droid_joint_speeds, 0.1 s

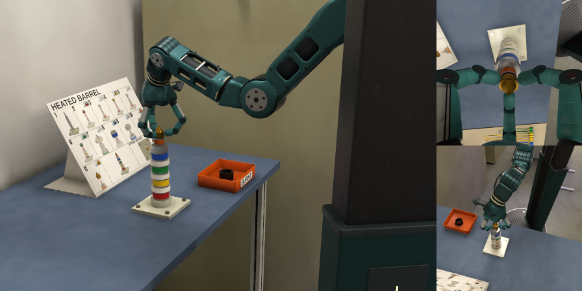R joints -59 34 81 -24 -83 -145, 392 424 209, 0 -1 -100, -94 -33 0, 29, tips 0 -23 136, 20 11 135, -20 11 136. Torso joints 840. Base. Camera -1011 436 652, 94 -11 -32, -12 -99 0

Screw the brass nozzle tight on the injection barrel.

[0.17, -0.08, 0.14, 0.81, 0.18, -1.14, 0.79, 0.000, 0.000, 0.000, 0.012, 0.013, 0.013, 0.000, 0.000, 0.000, 0.000, 0.000, 0.000, 0.00]
